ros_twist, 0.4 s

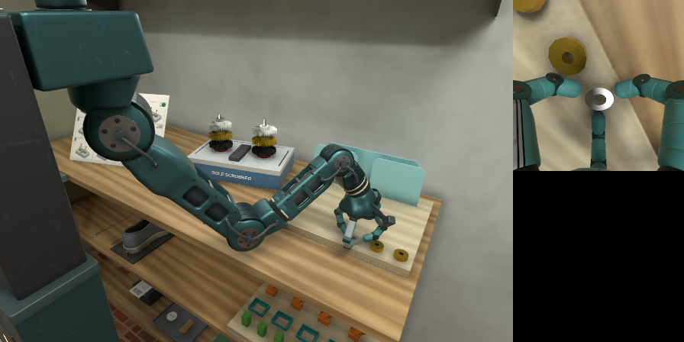R 471 -322 826, 0 0 -100, -52 85 0, 44, tips 0 -31 137, 26 15 136, -26 15 137. Base. Camera -215 -488 1366, 73 51 -45, 57 -82 0

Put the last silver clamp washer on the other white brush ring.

twist: {linear: {x: 0.000, y: 0.000, z: -0.007}, angular: {x: 0.00, y: 0.00, z: 0.00}}
gripper: {position: 0.036}
thumb: {thumb_x: 0.000, thumb_y: 0.015, thumb_z: 0.000}
index: {index_x: -0.010, index_y: -0.006, index_z: 0.000}
middle: {middle_x: 0.009, middle_y: -0.008, middle_z: 0.000}
cmd_vel: {linear: {x: 0.000, y: 0.000}, angular: {z: 0.000}}
